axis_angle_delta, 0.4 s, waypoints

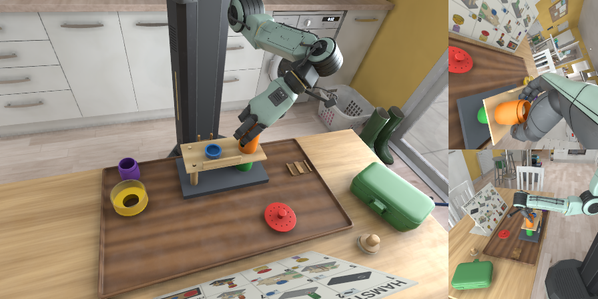R 419 -199 186, -41 -5 -91, 13 -99 0, 62, tips 19 15 149, 31 97 150, 8 96 150, -13 49 78. Base. Camera 748 -624 659, -49 48 -73, 63 77 9

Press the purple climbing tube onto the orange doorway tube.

position: 0.1 -0.2 1.8; rotation: 0.30 -0.67 -0.68 0.4; gripper: 6.9; thumb: 0.0 -0.4 0.0; index: 0.0 0.4 0.0; middle: 0.0 0.4 0.0; ring: 0.0 -0.1 0.2
base: 0.0 0.0 0.0
